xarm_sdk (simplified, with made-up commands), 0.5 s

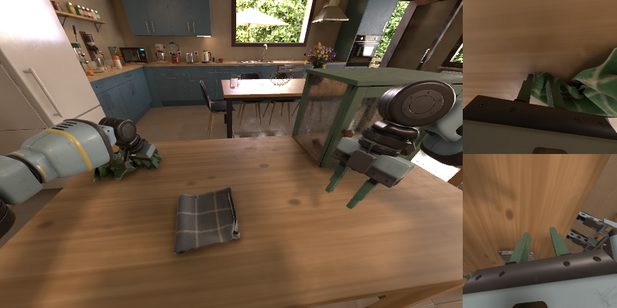R 434 -297 933, -9 24 -97, -94 -34 0, 40. L 769 242 816, 34 -10 -93, 31 95 1, 27. Base. Head -8 35. Camera 234 -13 1214, 81 -11 -57, -14 -99 0
right.set_servo_cartesian([434.1, -297.3, 932.7, -179.8, 15.0, -70.0])
right.set_gripper_position(310)
left.set_servo_cartesian([768.5, 242.4, 815.8, 179.3, 20.9, 161.5])
left.set_gripper_position(208)
base.move(0.0, 0.0, 0.0)
head.move(-8.1, 35.0)

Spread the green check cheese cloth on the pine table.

right.set_servo_cartesian([434.5, -297.1, 932.6, -179.8, 15.0, -70.0])
left.set_servo_cartesian([770.3, 248.3, 813.3, 179.4, 20.5, 161.5])
left.set_gripper_position(122)
head.move(-8.0, 35.1)
